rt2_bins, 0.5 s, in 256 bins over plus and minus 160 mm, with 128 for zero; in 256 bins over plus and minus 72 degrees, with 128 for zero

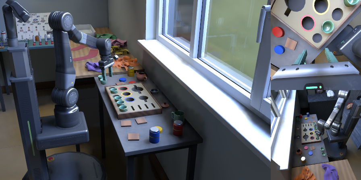R 354 189 848, 5 -5 -100, -71 -71 0, 64. Base. Camera 28 -1598 1584, 25 87 -42, 96 -28 0

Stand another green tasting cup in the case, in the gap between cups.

0 123 220 104 131 132 128 108 128 128 128
